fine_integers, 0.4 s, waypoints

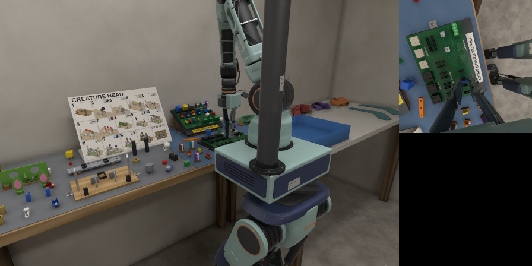R 360 -122 79, -1 -1 -100, -100 0 1, 18. Base. Camera -444 580 448, 79 -53 -33, -56 -82 -3
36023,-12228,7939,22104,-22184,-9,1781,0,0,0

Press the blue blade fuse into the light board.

37009,-11634,6607,22156,-22253,3,0,-12,1,-1
